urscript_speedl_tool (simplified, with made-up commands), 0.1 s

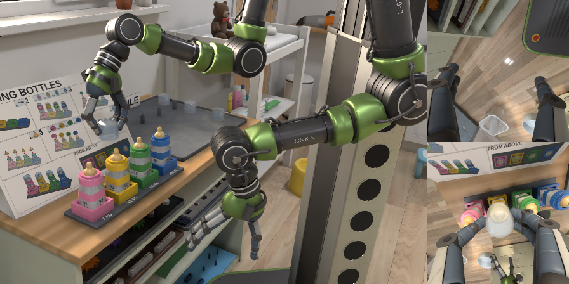R -243 395 938, 0 100 1, 60 -1 80, 38, tips 0 -27 144, 12 28 146, -12 29 146. L 50 569 711, -30 95 -5, 94 30 16, 126, tips 0 75 145, 12 -74 147, -12 -74 147. Base. Camera 592, 2 41 91, 100 -5 0

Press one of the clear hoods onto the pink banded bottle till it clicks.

right: speedl(in_tool([-0.064, -0.223, -0.010, 0.00, 0.00, 0.00]), a=5)
right: rq_move(208)
right: set_thumb([0.000, 0.000, 0.000])
right: set_index([0.000, 0.000, 0.000])
right: set_middle([0.000, 0.000, 0.000])
left: speedl(in_tool([-0.002, -0.003, 0.003, 0.00, 0.00, 0.00]), a=5)
left: rq_move(0)
left: set_thumb([0.000, 0.000, 0.000])
left: set_index([0.000, 0.000, 0.000])
left: set_middle([0.000, 0.000, 0.000])
set_base([0.000, 0.000, 0.00])
